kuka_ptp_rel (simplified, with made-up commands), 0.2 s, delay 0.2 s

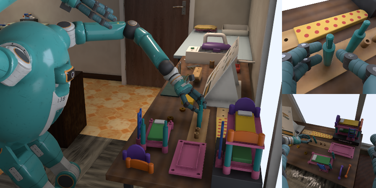R joints 64 114 19 130 -75 74 -36, 404 -237 484, 83 24 -50, 24 -97 -8, 126, tips 0 -75 146, 12 74 147, -12 74 147. L joints 105 54 -99 85 -133 17 -33, 705 69 63, 64 -48 -60, -60 -80 1, 22, tips 0 20 145, 12 -19 146, -12 -19 146. Torso joints 410. Base. Camera 611 -1115 599, -12 92 -37, 99 13 -1

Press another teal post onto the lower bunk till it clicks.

L: GRIP(9.5)
L: SET_thumb({thumb_x 0.0, thumb_y -2.6, thumb_z 0.0})
L: SET_index({index_x 0.0, index_y 2.4, index_z 0.0})
L: SET_middle({middle_x 0.0, middle_y 2.4, middle_z 0.0})
